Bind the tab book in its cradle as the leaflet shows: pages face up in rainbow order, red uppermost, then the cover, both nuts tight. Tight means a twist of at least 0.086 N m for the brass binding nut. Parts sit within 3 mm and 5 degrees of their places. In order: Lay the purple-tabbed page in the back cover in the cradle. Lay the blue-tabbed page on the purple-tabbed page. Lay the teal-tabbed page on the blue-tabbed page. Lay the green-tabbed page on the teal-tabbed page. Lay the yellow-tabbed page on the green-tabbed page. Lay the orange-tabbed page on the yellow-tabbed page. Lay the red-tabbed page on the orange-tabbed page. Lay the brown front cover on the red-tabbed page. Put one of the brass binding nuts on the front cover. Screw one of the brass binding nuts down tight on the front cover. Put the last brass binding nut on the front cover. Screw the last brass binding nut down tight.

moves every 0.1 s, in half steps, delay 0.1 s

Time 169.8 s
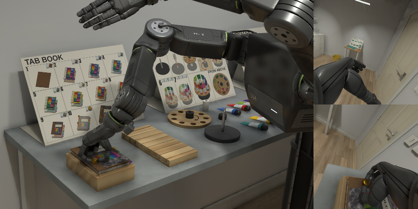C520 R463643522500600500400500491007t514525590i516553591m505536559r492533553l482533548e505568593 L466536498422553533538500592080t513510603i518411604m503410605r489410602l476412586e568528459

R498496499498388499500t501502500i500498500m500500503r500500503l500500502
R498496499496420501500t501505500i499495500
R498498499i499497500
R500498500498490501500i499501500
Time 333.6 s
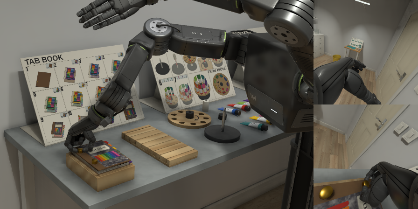C520 R450644537500600500401500513004t512527590i516550592m505536557r492533552l483533547e505568598 L466536498422553533538500592080t513510603i518411604m503410605r489410602l476412586e568527459

R503498503500528500500t506520488m500500497r500500498l500500498
hold
R503500503
Rt508520487m500501499r500501498l500501499
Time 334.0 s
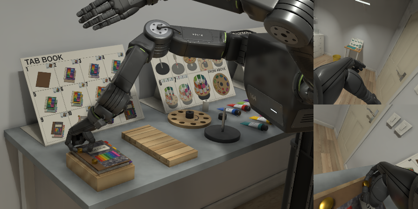C520 R451644537500600500404500529003t511527590i516550592m505536554r492533549l482533545e505569594 L466536498422553533538500592080t513510603i518411604m503410605r489410602l476412586e568527459

hold
Rt506516492i503484490
R502498501500498500500t502506498i501494497r500500501
R502498501500494500500t499499500i500501500m500499501l500499501
R502498501500492500500t499498500r500499501
R502496501500490500500t500498500i500502500
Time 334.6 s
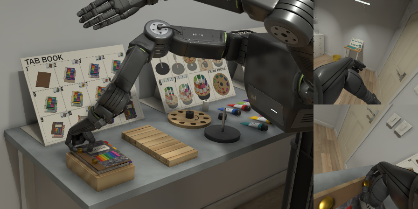C520 R451644537500600500404500527004t511526591i516550592m505537553r492534549l482533544e505569594 L466536498422553533538500592080t513510603i518411604m503410605r489410602l476412586e568527459

R501486502500488500500t500497500i500503500
R503474503500486500500t500497500i500503500
R505460503499486502500t501492501i499509500m500500503r500500502l500500501
R509446506500486506500t501489500i498513499m500500505
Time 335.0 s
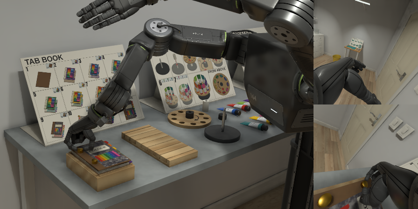C520 R451642537500600500402500520009t510523590i516553592m505536554r492533549l482533545e505568596 L466536498422553533539500592080t513510603i518411604m503410605r489410602l476412586e568527459

R517432513501488511500t501486502i497515500m500500505r499501504l500501503
R528420520502492517500t501491501m500500505l500500503
R538422529502492525500t501495501r500500502l501500502
R548432536502492532500m500501503r500500502l501499502
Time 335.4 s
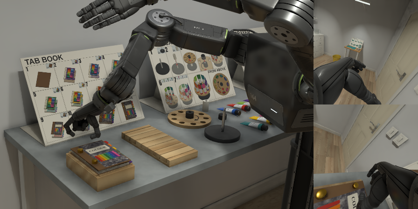C520 R453631539494600500401494513030t511509592i513569592m505536559r492534553l482533547e506560602 L466536498422553533539500592080t513510603i518411604m503410605r489410602l476412586e568527459

R555444542502490538500l500500501
R558454546503490542500l500500501e519460544
R560458547503490544500r500500501l500500501e524448533
R562460547503490542500e527442513
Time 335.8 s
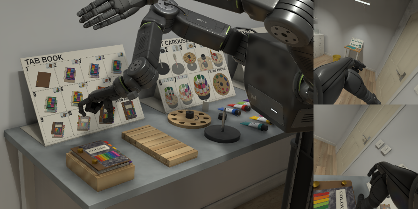C520 R461620546471596501404471507033t512508592i513570592m505537562r492534554l482533549e509552612 L466536498422553533539500592080t513510603i518411604m503410605r489410602l476412586e568527459

R559462543504490540500l500500501e530434498
R552466539503492534500e537420469
R536476528504496526500e532430457
R520486518502498515500e524452463
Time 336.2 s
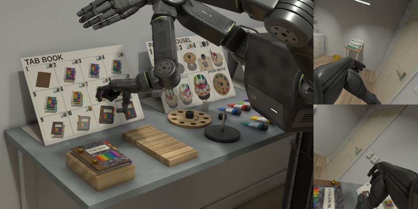C520 R470613553448586499414448500033t512508592i513570592m505537562r492534555l482532550e515540613 L466536498422553533539500592080t513510603i518411604m503410605r489410602l476412586e568527459

R508494508e512476478
hold
R501498502
hold
